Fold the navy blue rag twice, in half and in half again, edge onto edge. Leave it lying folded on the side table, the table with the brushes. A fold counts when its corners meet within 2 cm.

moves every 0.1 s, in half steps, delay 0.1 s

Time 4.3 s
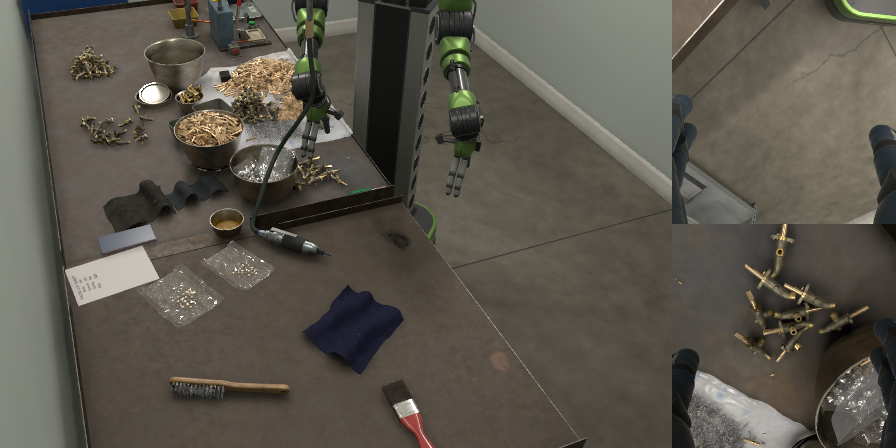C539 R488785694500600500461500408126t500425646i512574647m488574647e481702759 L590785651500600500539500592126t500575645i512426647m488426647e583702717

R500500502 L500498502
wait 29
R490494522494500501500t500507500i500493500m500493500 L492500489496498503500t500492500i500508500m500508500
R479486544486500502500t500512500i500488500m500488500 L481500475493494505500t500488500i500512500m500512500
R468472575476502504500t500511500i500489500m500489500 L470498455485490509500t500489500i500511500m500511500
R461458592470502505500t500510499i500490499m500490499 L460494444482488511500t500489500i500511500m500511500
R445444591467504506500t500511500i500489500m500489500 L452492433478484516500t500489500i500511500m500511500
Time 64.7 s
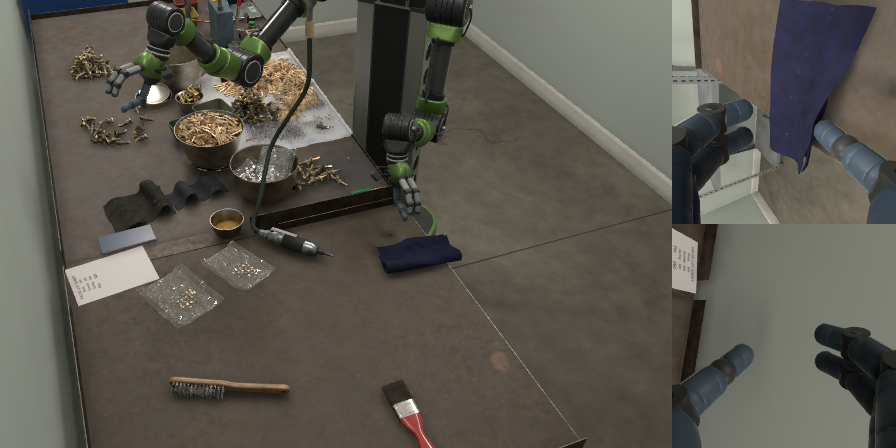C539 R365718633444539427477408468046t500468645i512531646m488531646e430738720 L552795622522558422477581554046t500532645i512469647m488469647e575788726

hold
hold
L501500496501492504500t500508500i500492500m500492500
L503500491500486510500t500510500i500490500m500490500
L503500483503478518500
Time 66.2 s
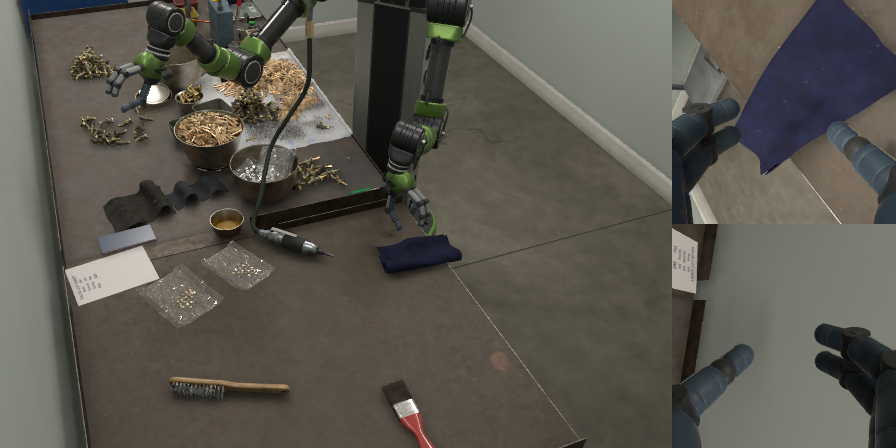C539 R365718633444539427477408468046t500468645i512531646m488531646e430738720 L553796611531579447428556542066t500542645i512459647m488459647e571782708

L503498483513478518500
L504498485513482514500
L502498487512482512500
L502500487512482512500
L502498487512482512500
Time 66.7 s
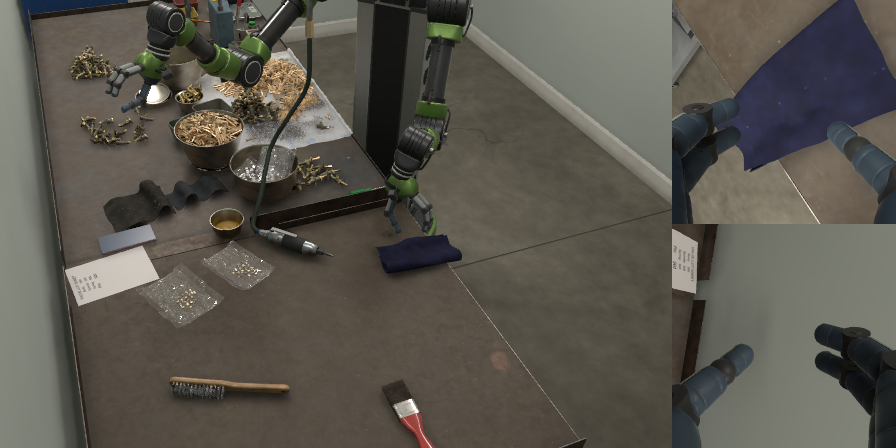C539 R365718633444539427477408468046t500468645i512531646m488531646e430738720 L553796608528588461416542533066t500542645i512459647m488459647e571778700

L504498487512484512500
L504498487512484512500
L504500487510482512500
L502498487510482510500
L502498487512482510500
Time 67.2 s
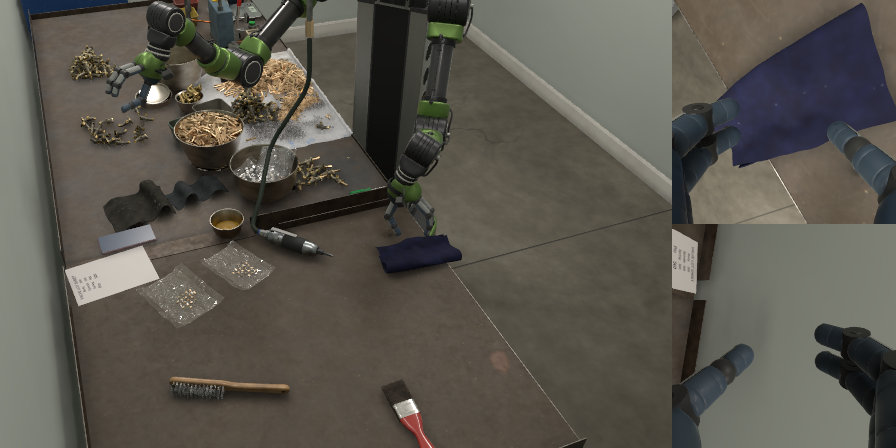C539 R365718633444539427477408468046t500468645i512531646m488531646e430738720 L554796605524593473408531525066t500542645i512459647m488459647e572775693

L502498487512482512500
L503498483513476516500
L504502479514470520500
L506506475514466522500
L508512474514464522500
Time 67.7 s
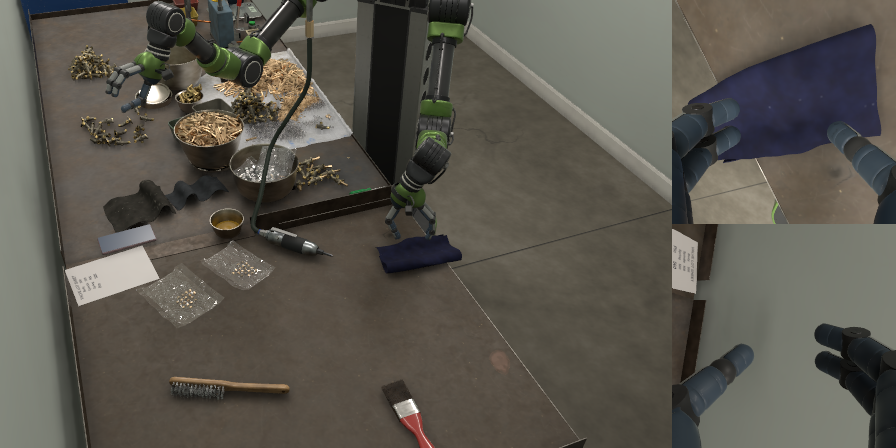C539 R365718633444539427477408468046t500468645i512531646m488531646e430738720 L554797601517598487402519510066t500542645i512459647m488459647e574771687

L508524474512462520500
L508536476509460519500
L508546478507460517500
L507552481505464515500
L506554487504476511500
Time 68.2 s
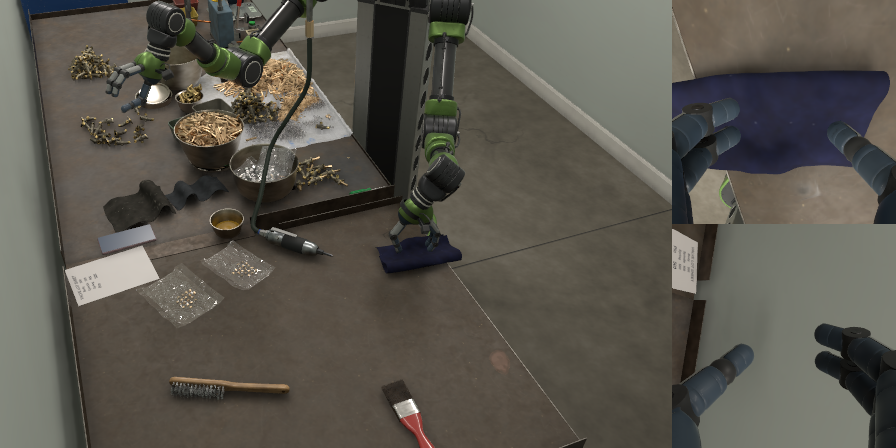C539 R365718633444539427477408468046t500468645i512531646m488531646e430738720 L555804595505600499402505482066t500542645i512459647m488459647e577768683

L503550493
L502534500
hold
hold
hold
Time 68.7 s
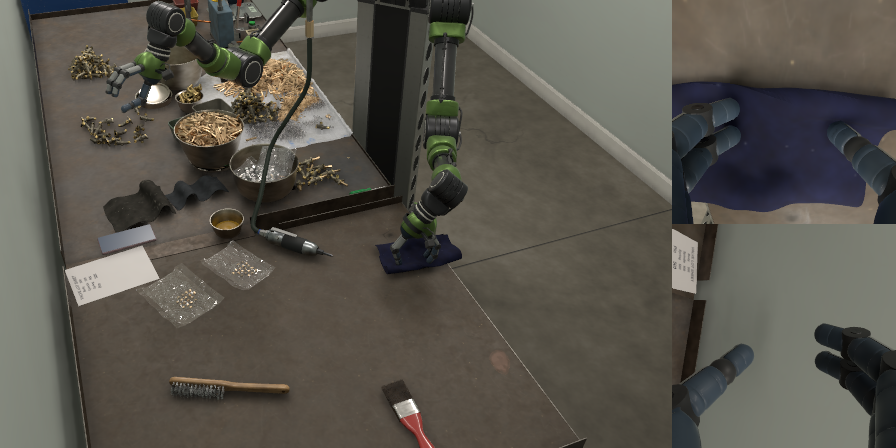C539 R365718633444539427477408468046t500468645i512531646m488531646e430738720 L555812594501600501403501474066t500542645i512459647m488459647e578769684

L501498496498496500500
L502498489498490500500
L503498483498486500500
L505498483500486500500
L505498483500488500500
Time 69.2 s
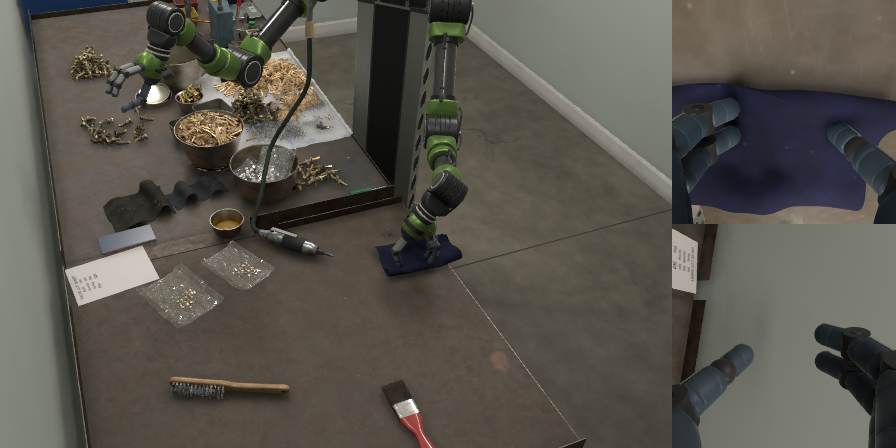C539 R365718633444539427477408468046t500468645i512531646m488531646e430738720 L556812592501600500405501469066t500542645i512459647m488459647e578768683

L505498485500488500500
L504498489
hold
hold
hold
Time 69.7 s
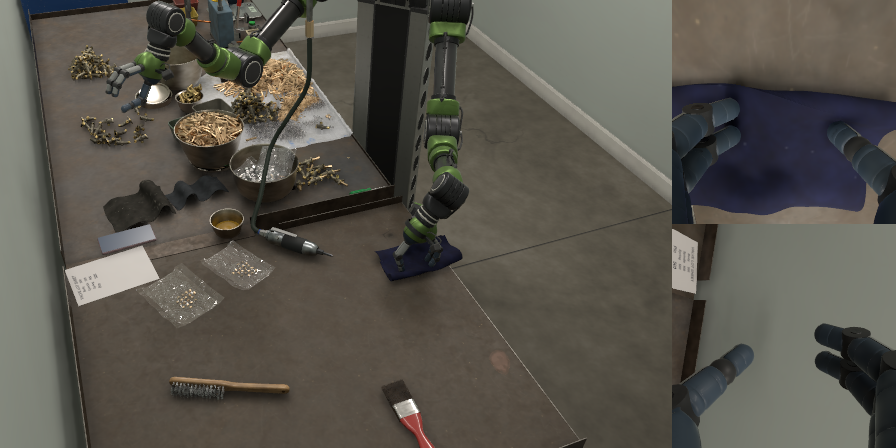C539 R365718633444539427477408468046t500468645i512531646m488531646e430738720 L557812589501600500407501463066t500542645i512459647m488459647e578767681

L502498498498492500500
L503498495498486500500
L505498493500480500500
L505498493500480500500
L507498491500480500500
L507498493500480500500
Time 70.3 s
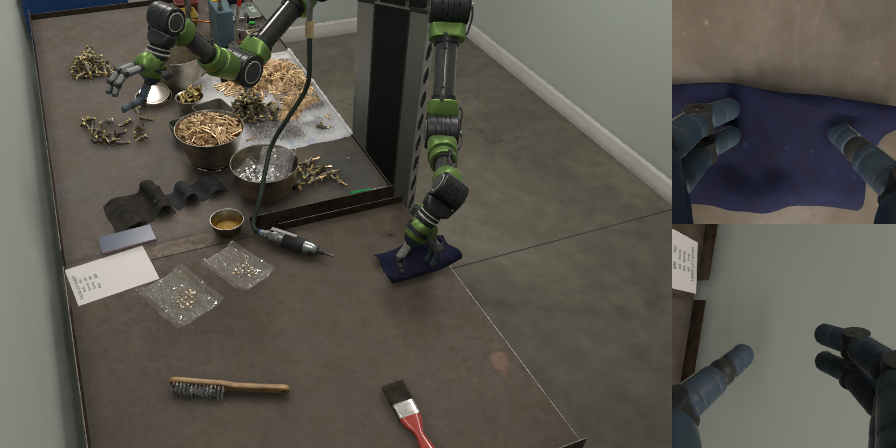C539 R365718633444539427477408468046t500468645i512531646m488531646e430738720 L557812588501600500411501454066t500542645i512459647m488459647e578767682

L507498493500480500500
L507498493500478500500
L507500491498478500500
L505498493498480500500
L503498495
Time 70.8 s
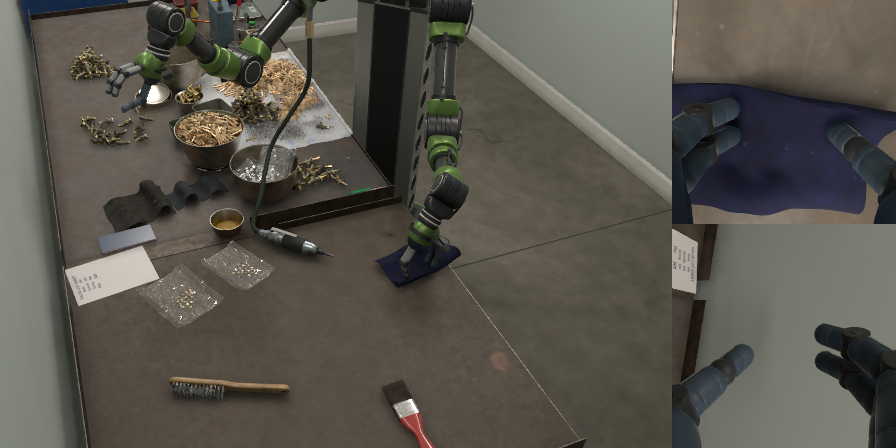C539 R365718633444539427477408468046t500468645i512531646m488531646e430738720 L558812585501600500420501440066t500542645i512459647m488459647e578767682

hold
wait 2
L500500502
L500504502
L500508502
L500508502
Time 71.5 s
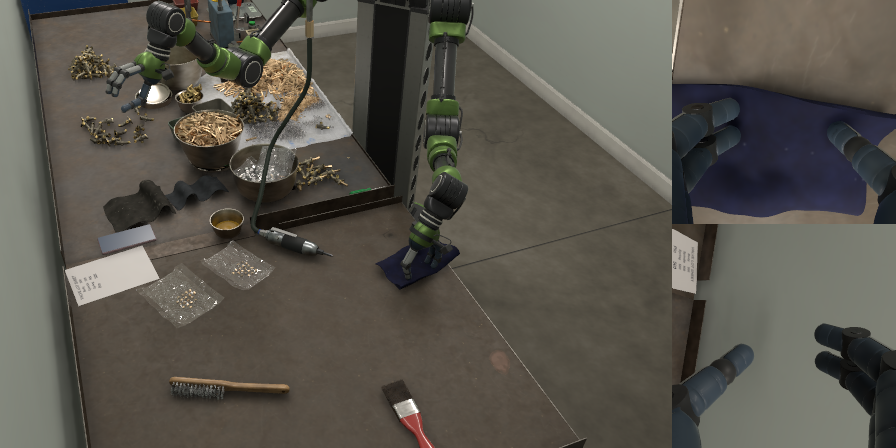C539 R365718633444539427477408468046t500468645i512531646m488531646e430738720 L559812584501600500423500436066t500542645i512459647m488459647e578767682

L501508504
L496506515500506500500
L492506526500512500500
L485504541502520500500
L482504550502524500500m500499500
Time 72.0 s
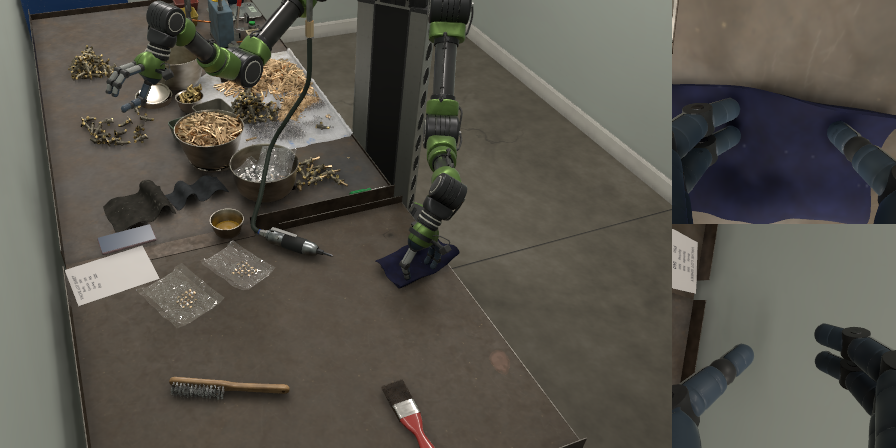C539 R365718633444539427477408468046t500468645i512531646m488531646e430738720 L558813586501600499421500438066t500542645i512459647m488460647e578768683

L479504556500528500500
L478504559500530502500
L478504561500530502500
L478504559502530502500
L478504559502530500500
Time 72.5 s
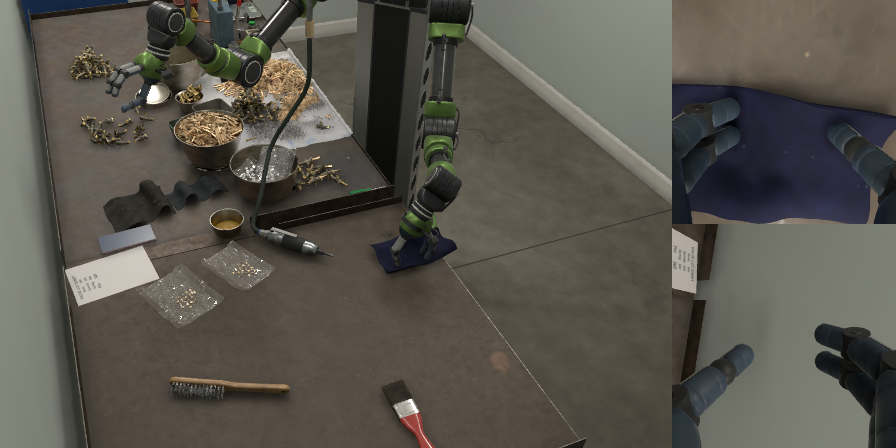C539 R365718633444539427477408468046t500468645i512531646m488531646e430738720 L554813597501600499411500455066t500542645i512459647m488459647e577773690

L477504557502530500500
L481504552502526500500
L483504544502522502500i500499500
L491504530
hold
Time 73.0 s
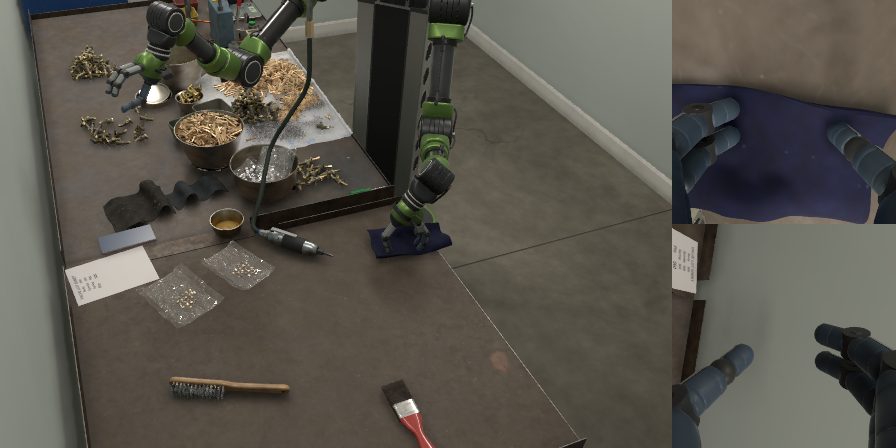C539 R365718633444539427477408468046t500468645i512531646m488531646e430738720 L549814608501600499403501474066t500542645i512459647m488459647e577777697

hold
L501504504500502500500
hold
Lt500501501
L501502504
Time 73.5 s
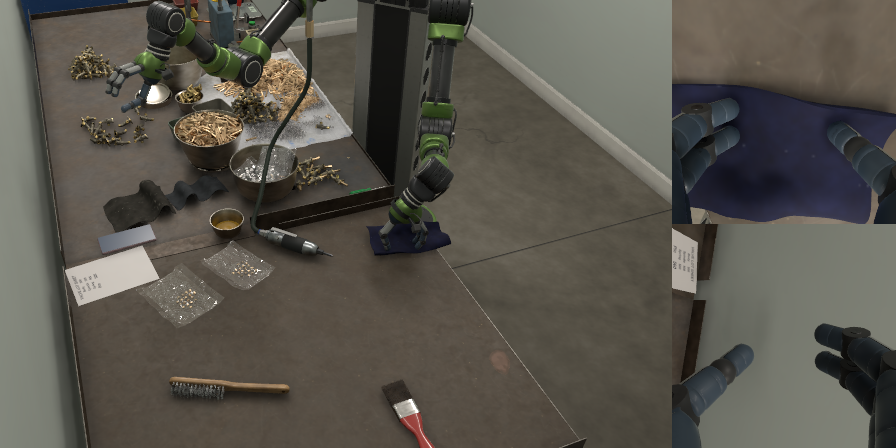C539 R365718633444539427477408468046t500468645i512531646m488531646e430738720 L549814610501600499403501477066t500542645i512459646m488459647e577778698

L501486504
L503466504500500502500t500501500
L511440506499500504500
L524422510497500507500t500500499
L550420522494502513500i500501500
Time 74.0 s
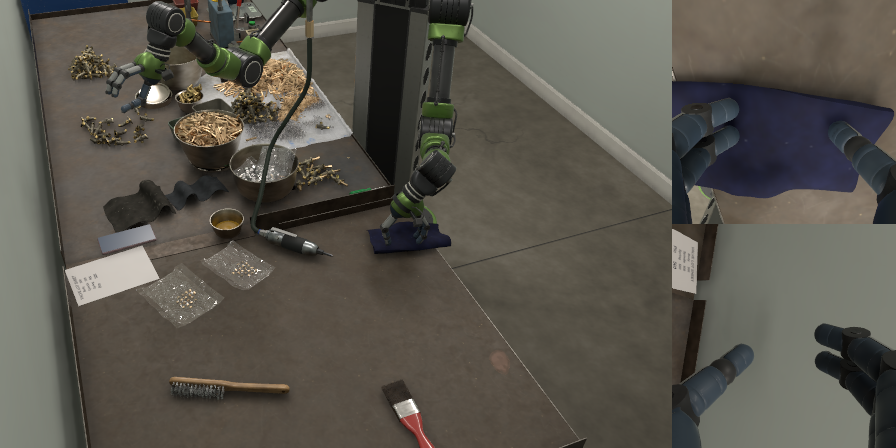C539 R365718633444539427477408468046t500468645i512531646m488531646e430738720 L550807610500600499403499478067t500543646i512459647m488458647e577777697

L572428530492504522500
L585438536488504526500
L583444536488504524500
L570454530491504520500
L553466523495504515500
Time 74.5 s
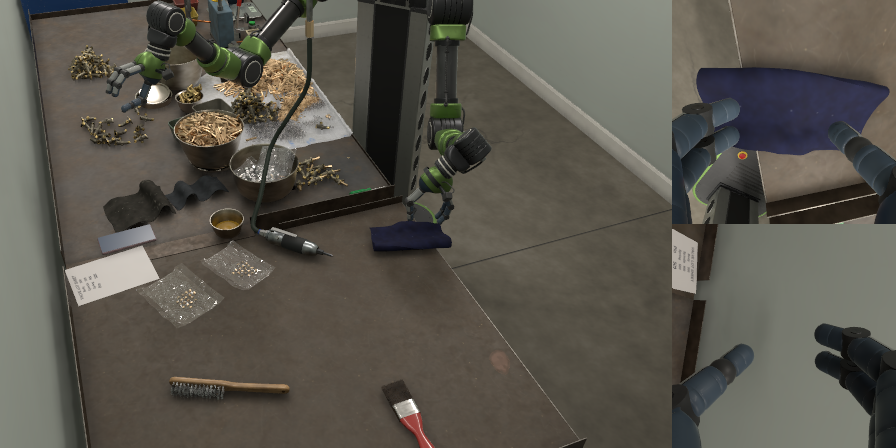C539 R365718633444539427477408468046t500468645i512531646m488531646e430738720 L565792616484598491404482481067t500542645i512459647m488458647e585780701

L531480513
L514490508499502504500
hold
hold
hold
L483510497501498496500
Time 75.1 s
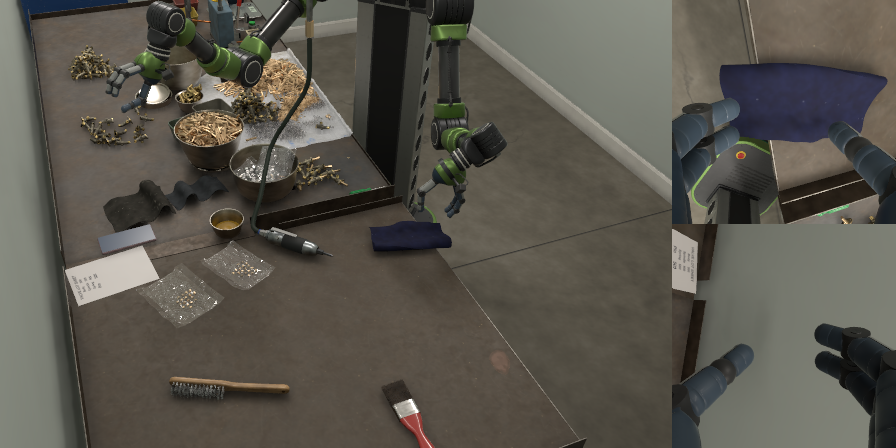C539 R365718633444539427477408468046t500468645i512531646m488531646e430738720 L570789618478597490404476483067t500542645i512459647m488458647e589780703

L464522492504496489500
L439536488507496484500
L424546485511494480500
L416550482512494478500
L416554482510494476500
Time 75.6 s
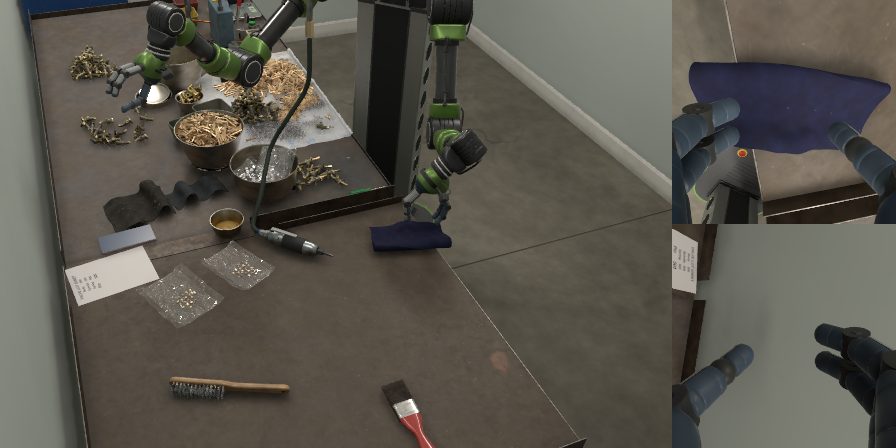C539 R365718633444539427477408468046t500468645i512531646m488531646e430738720 L560796616488599494403487479067t500542645i512459647m488458647e584780701

L427560486509496480500
L441568490505496485500
L467564496503498491500
L486554498
L498532500
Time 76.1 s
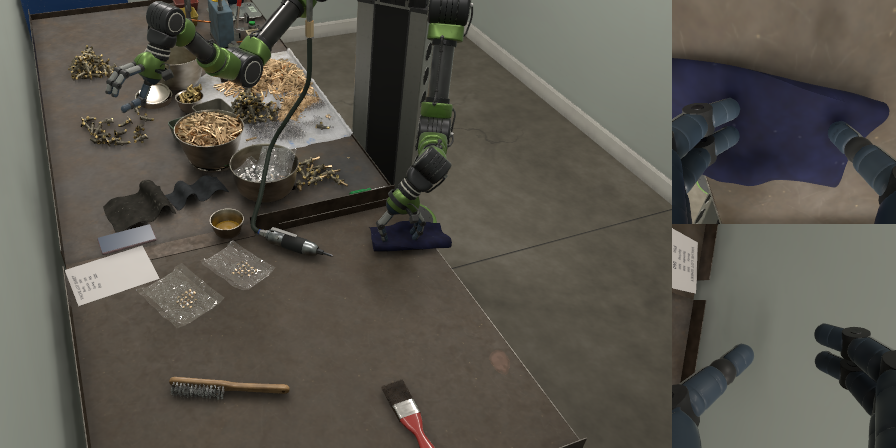C539 R365718633444539427477408468046t500468645i512531646m488531646e430738720 L547810613501600500403501476067t500542645i512459647m488458647e576779699

L500516502500500500500
hold
hold
hold
L502498502
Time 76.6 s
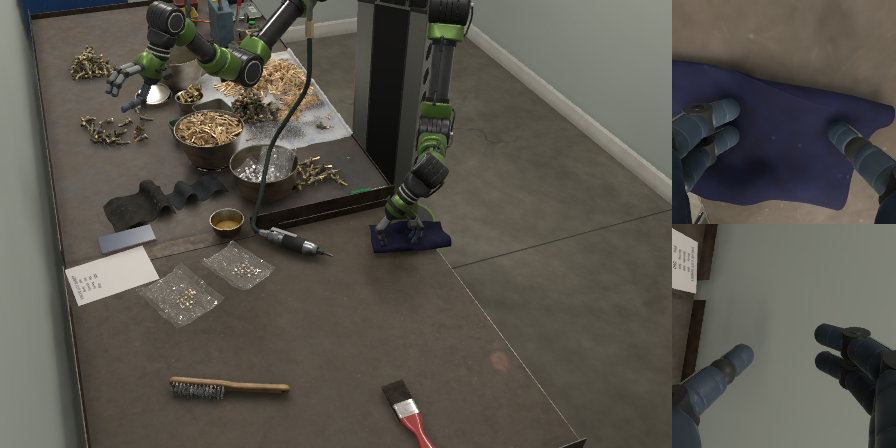C539 R365718633444539427477408468046t500468645i512531646m488531646e430738720 L546813613501600500403501476067t500542645i512459647m488458647e576779700

hold
L503498493
L503498473
L506498450
L507496438
L508496444
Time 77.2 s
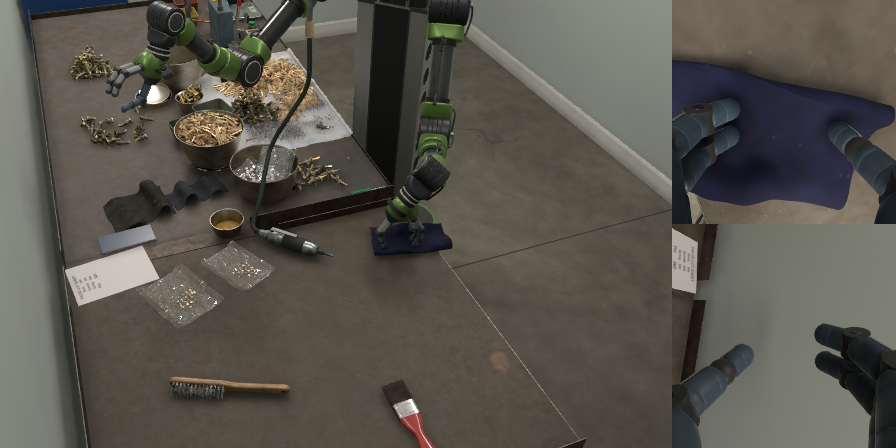C539 R365718633444539427477408469046t500468645i512531646m488531646e430738720 L547813609501600500403501476067t500542645i512459647m488458647e576777696

L506496464
hold
hold
hold
L500500502
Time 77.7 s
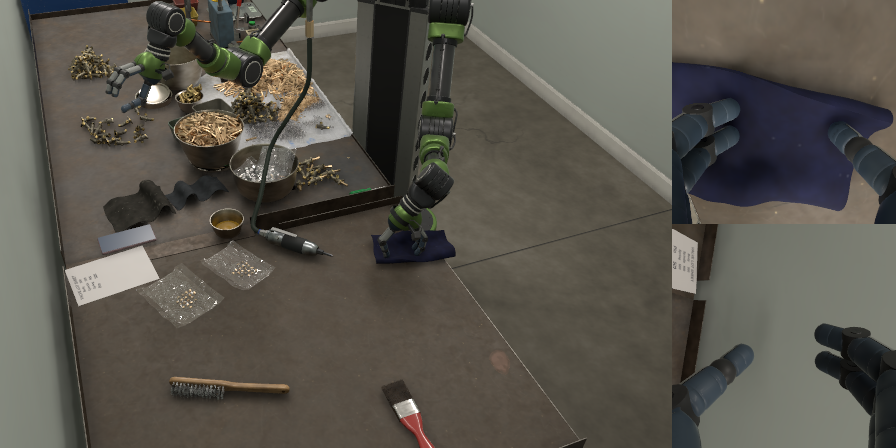C539 R365718633444539427477408468046t500468645i512531646m488531646e430738720 L548812601501600501403501476067t500542645i512459647m488458647e576773690

L501500496
L504500475
L509500456498500502500
L511500445
L512500451
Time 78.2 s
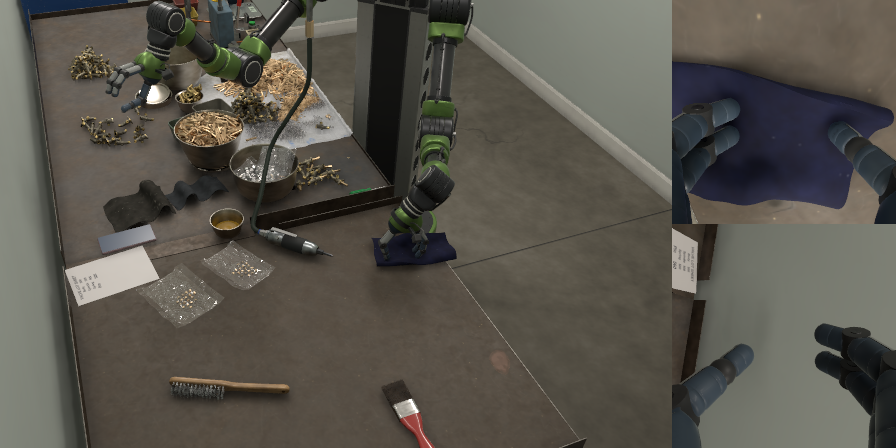C539 R365718633444539427477408468046t500468645i512531646m488531646e430738720 L548813598501600500403501476067t500542645i512459647m488458647e576771687

L507498470
hold
hold
L500498502
hold
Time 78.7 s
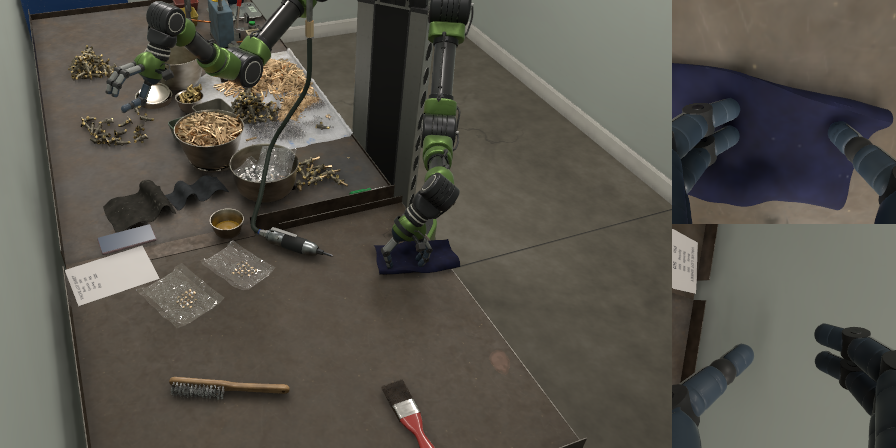C539 R365718633444539427477408468046t500468645i512531646m488531646e430738720 L549813591500600500403500476067t500542645i512459647m488458647e576766681

hold
hold
L500502502
L500508502
L500512502
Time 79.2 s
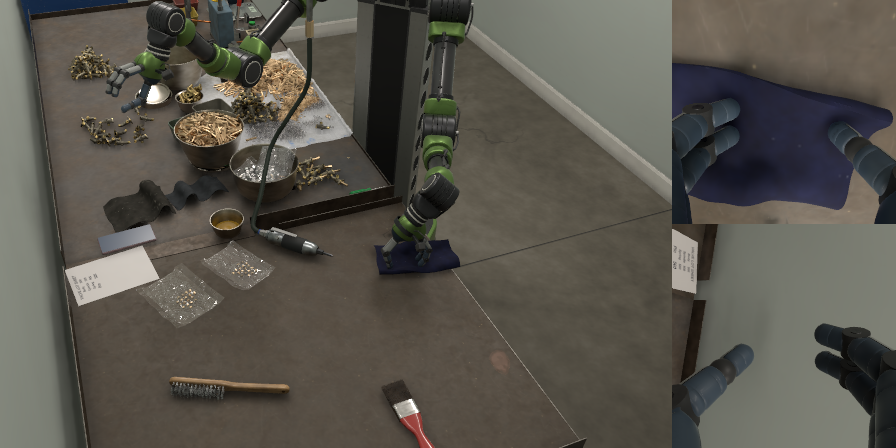C539 R365718633444539427477408468046t500468645i512531646m488531646e430738720 L549813591500600500403500476067t500542645i512459647m488458647e576766681

L500510502
L500510510i500499500m500501500
L498508525500498500500
L493508544500496500500
L491506563500492502500t500499501
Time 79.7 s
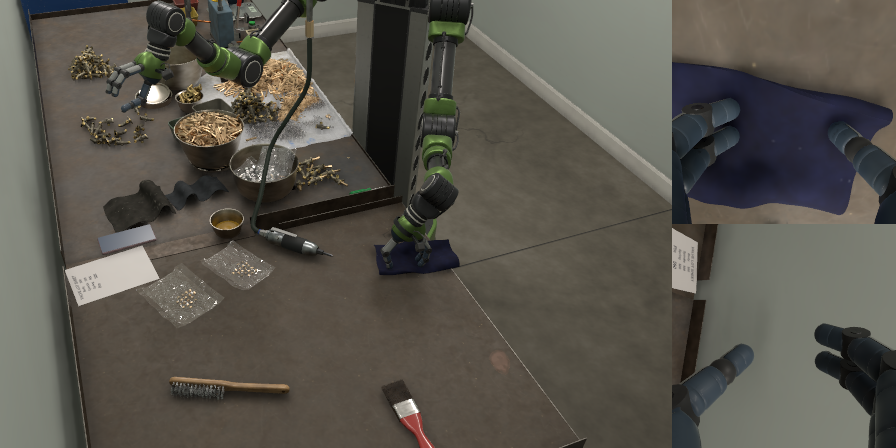C539 R365718633444539427477408468046t500468645i512531646m488531646e430738720 L549814592501600499403501475066t500542645i512459646m488459646e576767682

L488506573502492502500
L489506577502490502500i500499501
L490508571502492500500
L493508562502492500500
L494508546
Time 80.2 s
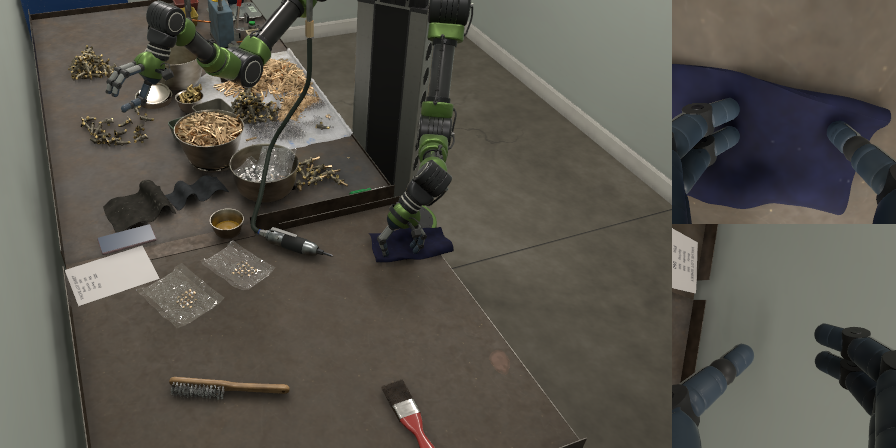C539 R365718633444539427477408469046t500468645i512531646m488531646e430738720 L547813606500600499405500470066t500542646i512459647m488459646e576776695

hold
Lm500501501
hold
L501508506
Lt500500499
L501506506i500499500
L503488506
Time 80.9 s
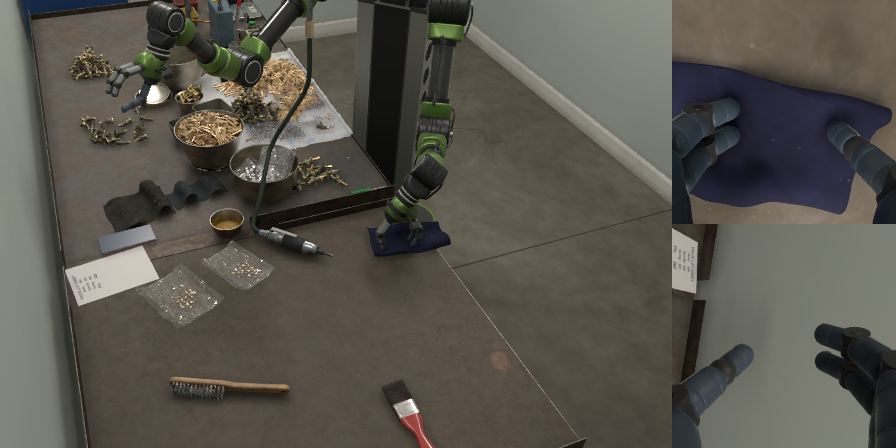C539 R365718633444539427477408468046t500468645i512531646m488531646e430738720 L546813611501600500405501468066t500542646i512459647m488459647e576779700

L505464505500500502500t500501500
L517434507497502507500m500501500
L537414514494504513500
L571418524492508524500i500501500m500500499
L600432535491512532500
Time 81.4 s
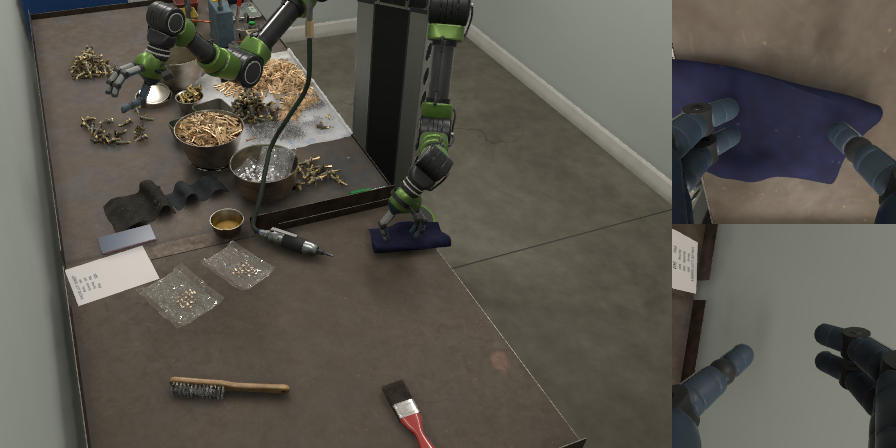C539 R365718633444539427477408468046t500468645i512531646m488531646e430738720 L548804612498600498405497469066t500542645i512458647m488460647e577779699

L615452541491514540500
L615466541489514542500m500499500
L607484540489510544500
L598498538491508544500
L590508537493506544500
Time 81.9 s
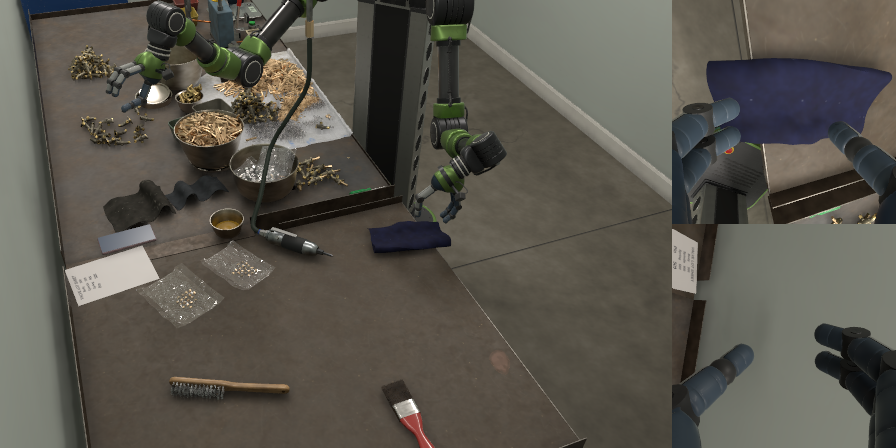C539 R365718633444539427477408468046t500468645i512531646m488531646e430738720 L570794620469595492408468479066t500542645i512459647m488459646e590782706

L583510534493504542500
L570510528494504536500
L555508523495502529500
L533504515
L516502507499500508500
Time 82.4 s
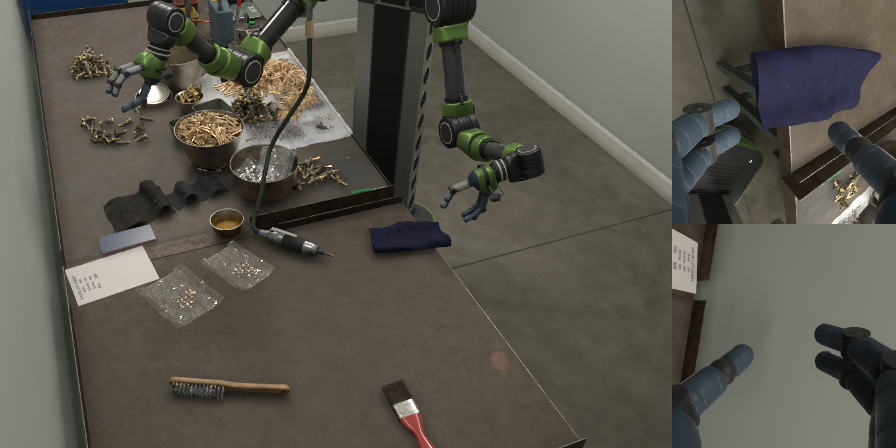C539 R365718633444539427477408468046t500468645i512531646m488531646e430738720 L587795626442581489421441484066t500542645i512459647m488459647e598783711

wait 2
L500498502
hold
L500500502
hold
Re502496502 Le498488500
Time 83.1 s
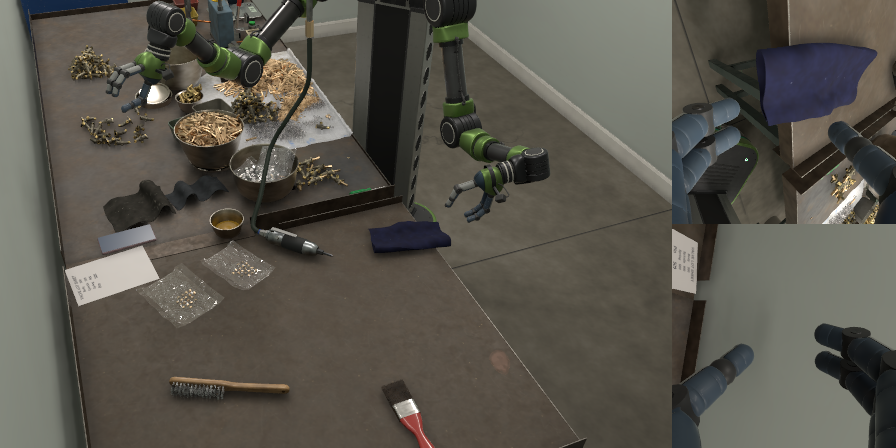C539 R365718633444539427477408468046t500468645i512531646m488531646e430738720 L589796627439579489423438484066t500542645i512459647m488459647e599783712

R500500502e505492505 Le498482502
Re505490507 Le498474502
Re507490507 Le496472503
R501500504e508486509 Le498468502
Re508484509 L500500502e496464503
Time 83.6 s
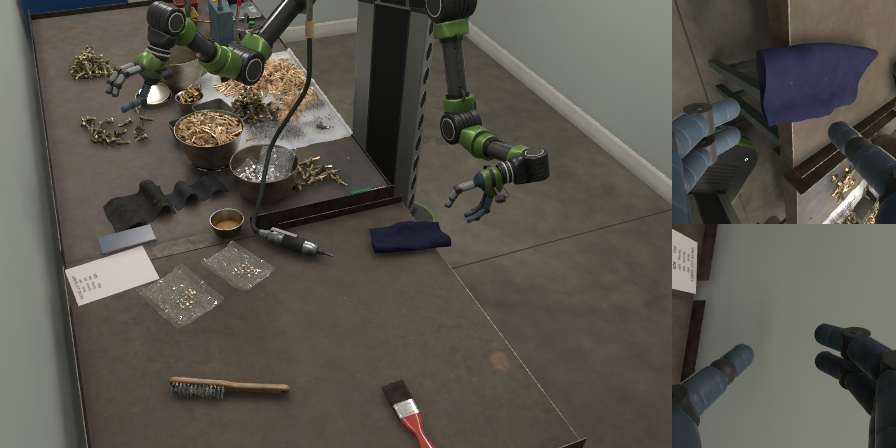C539 R365718633444539427477408469046t500468645i512531646m488531646e431737721 L589796627439579489423438484066t500542645i512459647m488459647e598779712

Re508482511 Le496460503
Re510480510 Le498458502
Re510478512 Le498454502
Re510476512 Le498452502
Re510474512 Le498450500
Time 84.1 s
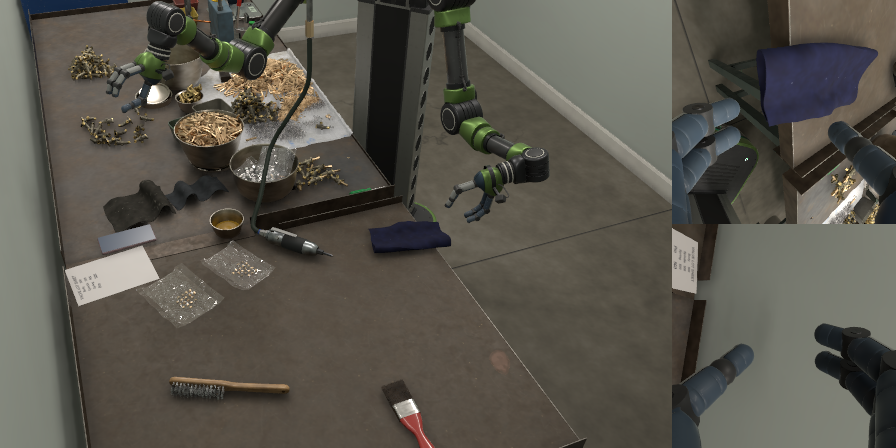C539 R365718633444539427477408468046t500468645i512531646m488531646e433733723 L589796627439579489423438484066t500542645i512459647m488459647e598771713

Re510474512 Le500450500
Re510474512 Le500450498
Re510472512 Le502450498
Re510472512 Le501448496
Re510470512 Le501446494
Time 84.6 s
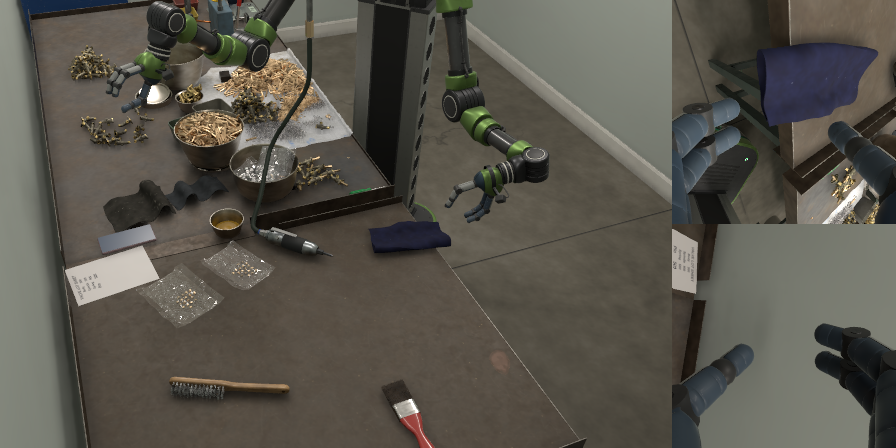C539 R365718633444539427477408468046t500468645i512531646m488531646e435728726 L589796627439578489423438484066t500542645i512459647m488459647e598760714

Re510468512 Le503446493
Re510468512 Le503446491
Re510468510 Le505446491
Re510468510 Le504446489
Re508466511 Le506444487
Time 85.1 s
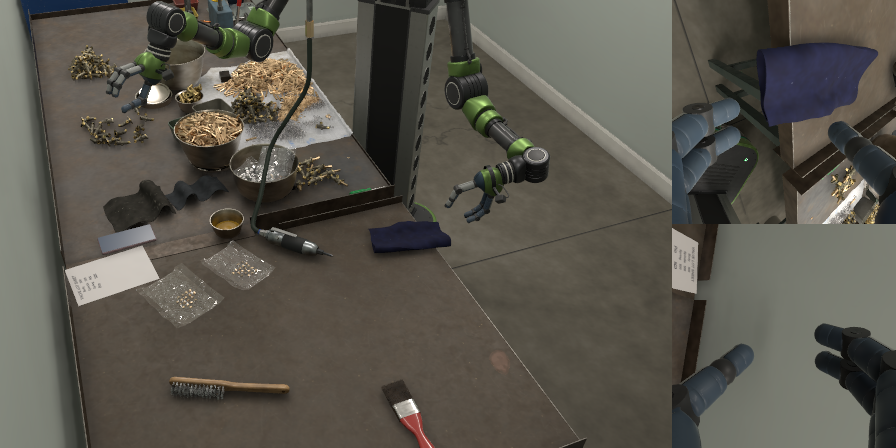C539 R365719633444539427477408468046t500468645i512531646m488531646e438721729 L589796627439578489423438484066t500542645i512459647m488459647e598748712

R500498502e508468509 Le506448487
Re505472507 L501496504e504456489
Re505478505 Le504466489
Re503482504 L500496502e505472491
R501496504 Le503478491
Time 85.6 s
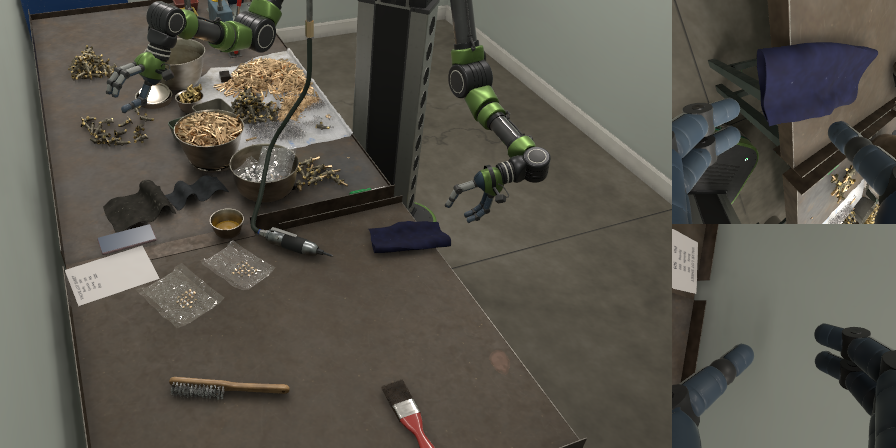C539 R365718633444539427477408468046t500468645i512531646m488531646e439715732 L589796627439578489423438484066t500542645i512459647m488459647e599737710

hold
hold
hold
L494496501495506495500t500503500i500497500m500496500
L488498502492514491500
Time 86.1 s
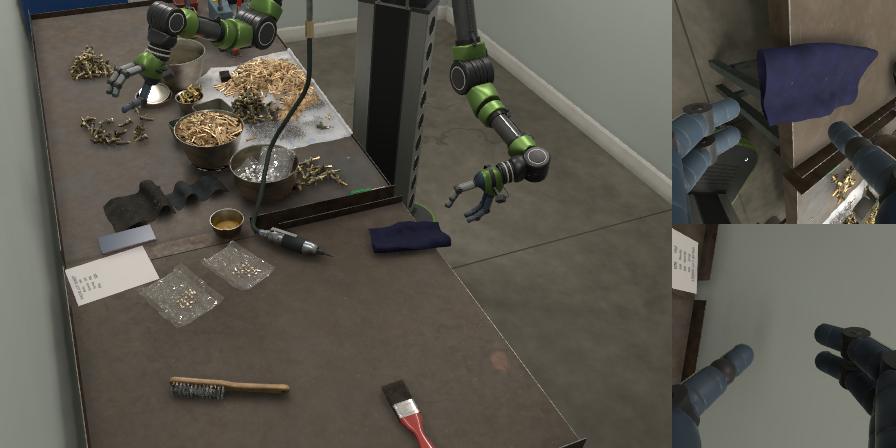C539 R365718633444539427477408468046t500468645i512531646m488531646e440714732 L589796627439579489423438484066t500542645i512459647m488459647e600735710

L480498501487522486500i500497500m500497500
L476498500484526480500
L472498501482530479500
L470498501482532477500
L470500501482532477500
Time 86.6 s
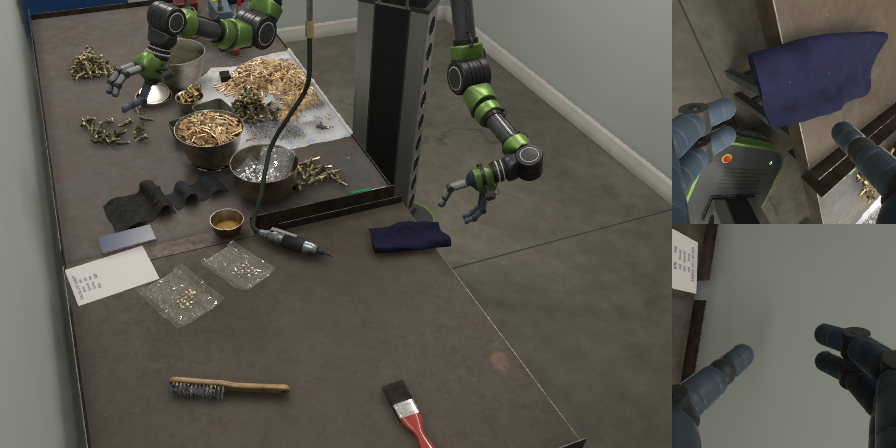C539 R365718633444539427477408468046t500468645i512531646m488531646e440714732 L585796627447584490415447502072t500545645i512456647m488456647e597735709

L470500501480532477500
L470500501480532477500
L470500501480532477500
L470500501482532477500
L470500501481534475500
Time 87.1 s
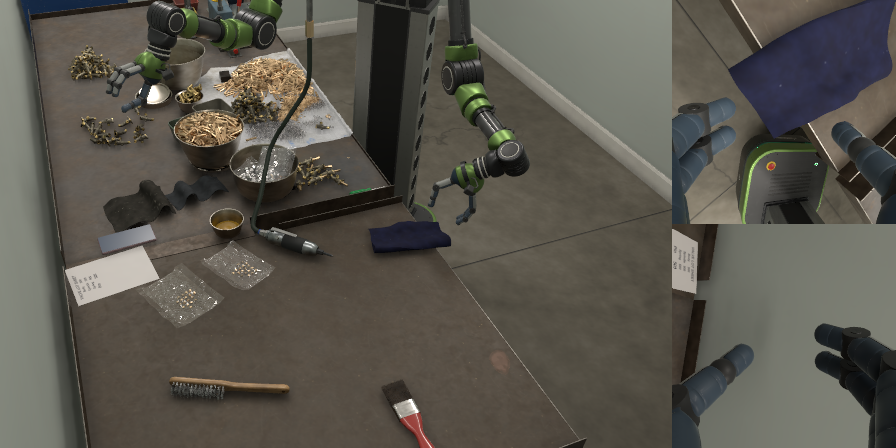C539 R365718633444539427477408468046t500468645i512531646m488531646e440714732 L579797627460591488411465530072t500545645i512456647m488456647e593736710

L472498501481534475500
R500498502 L472500503480532477500
L472500503480532477500
L470500503482532477500
L470500501482532477500
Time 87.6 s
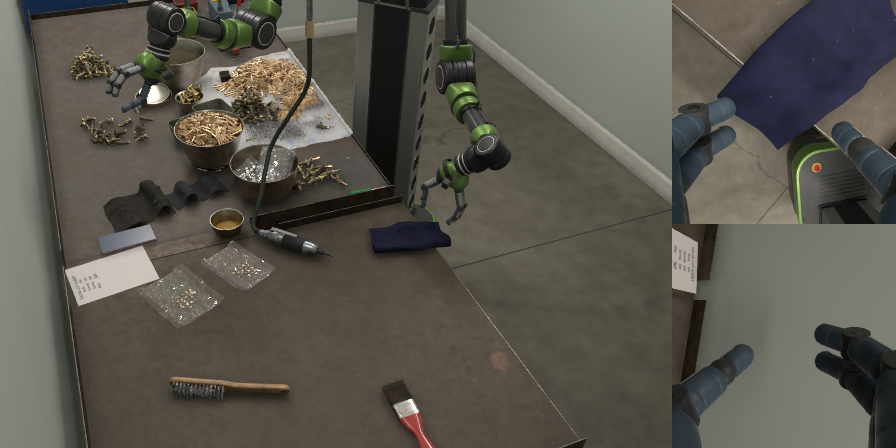C539 R365718633444539427477408468046t500468645i512531646m488531646e440714732 L573797627474595483418487556072t500545645i512456647m488456647e588737712

L470500501482532477500
L470502501482532477500
L470502501482534477500
L472508501490534477500
L471512499498536478500
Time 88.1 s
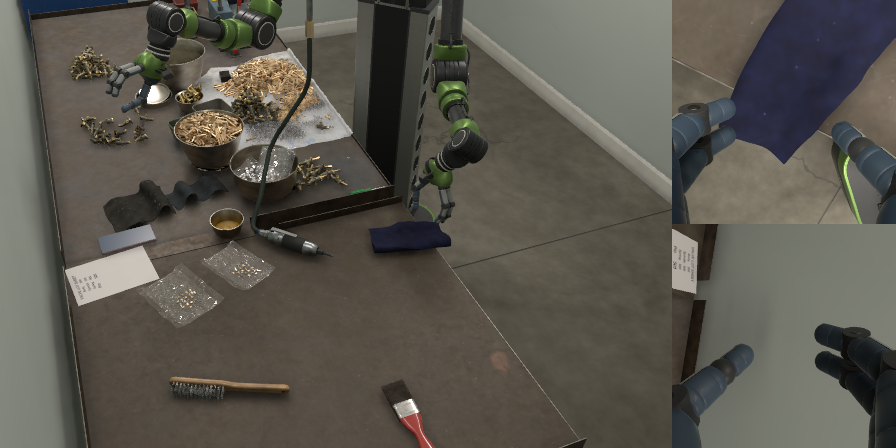C539 R365718633444539427477408468046t500468645i512531646m488531646e440714732 L566798626486596474434510575072t500545645i512456647m488456647e583738714

L471516497500536478500
L471520497501536480500
L471520497501536480500
L473522499502534479500
L475530498511532482500
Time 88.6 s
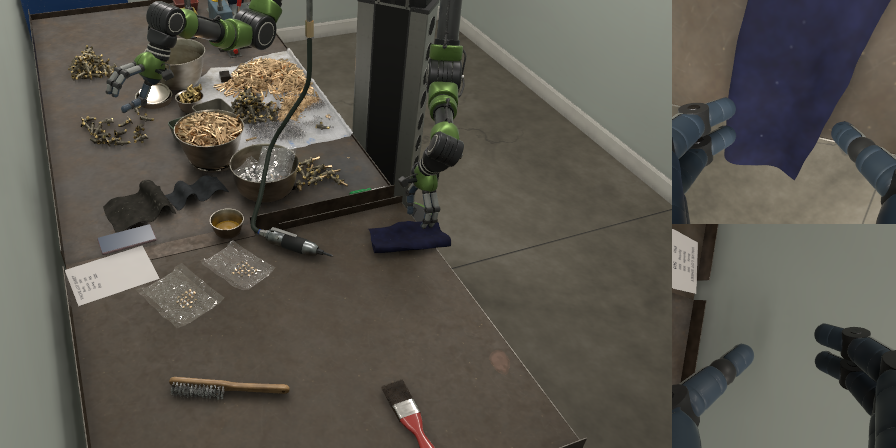C539 R365718633444539427477408468046t500468645i512531646m488531646e440714732 L560802626494597476460520589072t500545645i512456647m488456647e579736710

L479540496522526484500
L487546496529516491500
L495542497532508496500
L500528500522502500500
hold
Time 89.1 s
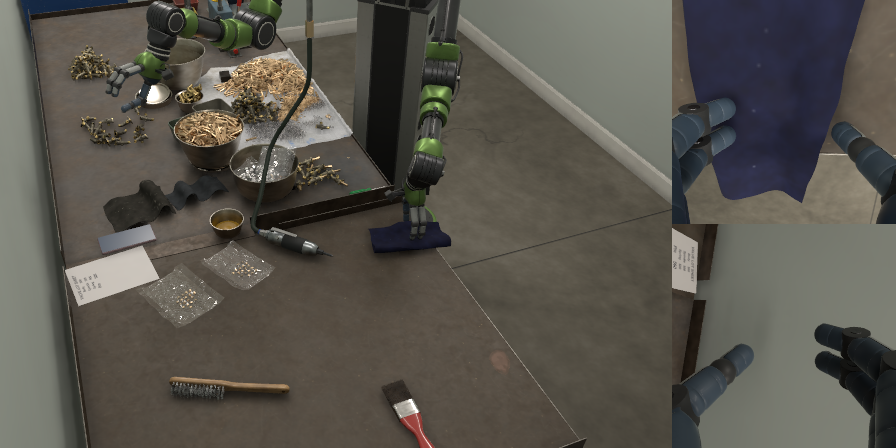C539 R365718633444539427477408468046t500468645i512531646m488531646e440714732 L556811625501600491478509597072t500545645i512456647m488456647e574729695

hold
hold
hold
hold
hold
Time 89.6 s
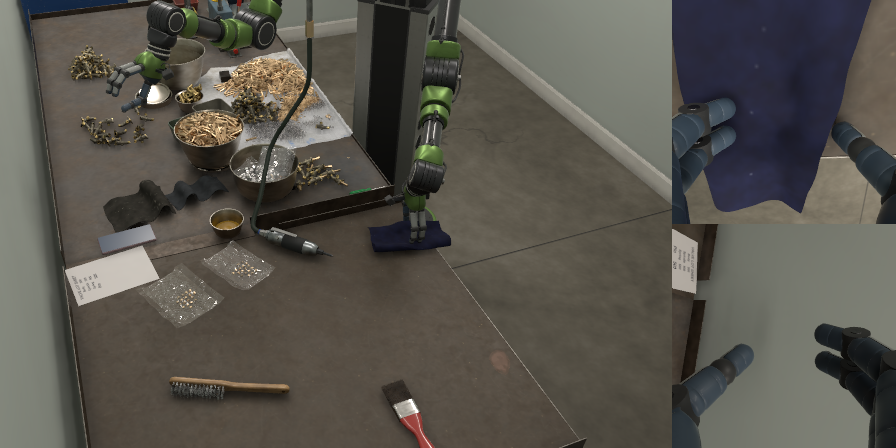C539 R365718633444539427477408469046t500468645i512531646m488531646e440714732 L556812625501600496478504597072t500545645i512456647m488456647e573726690

L502500500t500495500i500505500m500505500
L504502497502500500500t500488500i500512500m500512500
L503500495t500488500i500512500m500512500
L503500493t500497500i500502500m500502500
L503498493t500486497i500511498m500511498
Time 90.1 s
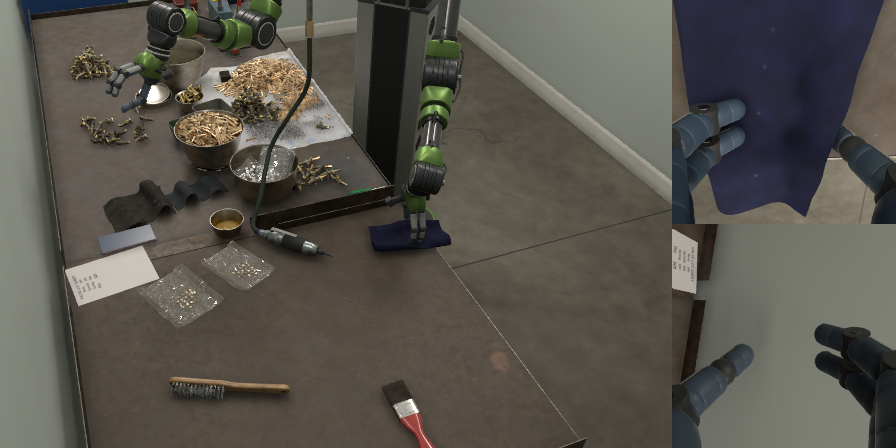C539 R365718633444539427477408468046t500468645i512531646m488531646e440714732 L556813624501600497478503597054t500536645i512465647m488465647e573725689

L503498495t500475493i500519495m500519496
L503498495t500471490i500524494m500524494
L503498495t500481494m500517496
L503496493t500495500i500507499m500508499
L503498495t500504505i500500502m500500502
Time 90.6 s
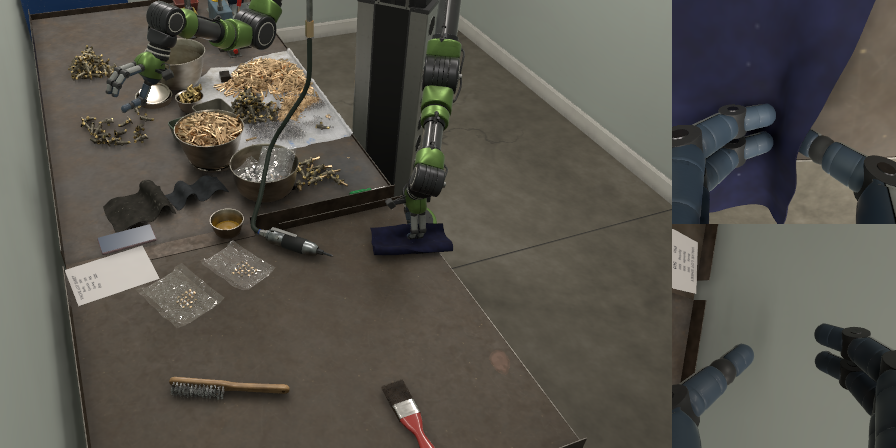C539 R365718633444539427477408468046t500468645i512531646m488531646e440714732 L556813623501600497478503597003t500507637i512488642m488487642e573723686

L502498498t500507505i500497503m500497503
Lt500506504i500497503m500497503
Lt500504503i500498502m500498502
Lt500503502i500498501m500498501
Li500499501
Li500499501m500499501
